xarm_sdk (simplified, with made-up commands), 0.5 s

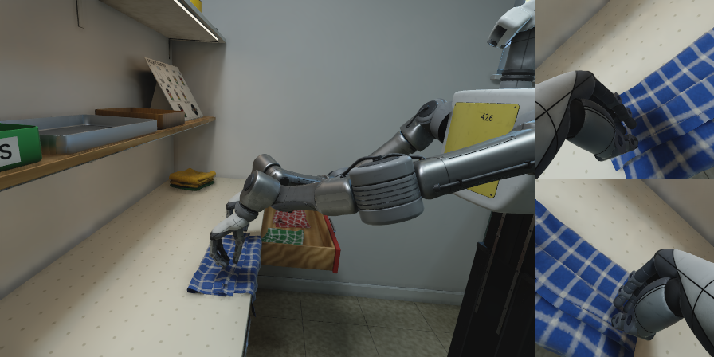R 715 -223 867, -16 1 -99, 99 -4 -16, 8, tips 17 39 134, 25 63 135, 7 63 135, -12 64 132. L 733 -10 869, -16 2 -99, -98 8 17, 8, tips 16 -38 135, 25 -63 136, 6 -62 136, -11 -63 131. Base. Camera 681 741 1313, -5 -96 -26, -100 3 7
right.set_servo_cartesian([715.0, -223.0, 867.0, -170.6, 0.0, 87.7])
right.set_gripper_position(66)
right.move_thumb(16.5, 38.5, 134.5)
right.move_index(24.9, 62.5, 135.2)
right.move_middle(6.6, 63.0, 135.2)
right.move_ring(-11.6, 63.6, 131.6)
left.set_servo_cartesian([733.5, -9.7, 869.0, 170.4, 0.4, -95.0])
left.set_gripper_position(64)
left.move_thumb(16.5, -38.4, 134.8)
left.move_index(25.3, -62.6, 135.8)
left.move_middle(6.2, -62.3, 135.8)
left.move_ring(-11.4, -63.3, 131.1)
base.move(0.0, 0.0, 0.0)

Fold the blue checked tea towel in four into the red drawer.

right.set_servo_cartesian([715.2, -223.2, 867.6, -170.5, 0.1, 87.6])
right.set_gripper_position(67)
right.move_thumb(16.2, 38.9, 134.2)
right.move_index(24.9, 62.6, 135.2)
right.move_middle(6.6, 62.6, 134.9)
left.set_servo_cartesian([734.1, -10.0, 870.2, 170.4, 0.4, -95.0])
left.set_gripper_position(68)
left.move_thumb(16.7, -38.4, 134.8)
left.move_index(24.8, -62.9, 135.7)
left.move_ring(-11.5, -64.0, 131.2)
